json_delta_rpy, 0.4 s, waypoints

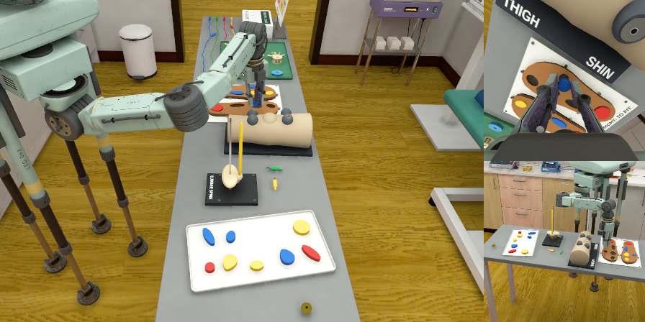R 530 493 81, 5 7 -100, -40 -91 -9, 23. Base. Camera 1092 -448 798, -40 62 -68, 83 56 3

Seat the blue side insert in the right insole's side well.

{"arm": {"position": {"x": 3.8, "y": -1.0, "z": -21.8}, "rotation": {"roll": -4.0, "pitch": 2.4, "yaw": -0.2}, "grip": 0.15}, "base": {"forward": 0.0, "left": -0.1, "turn_left": 0.0}}
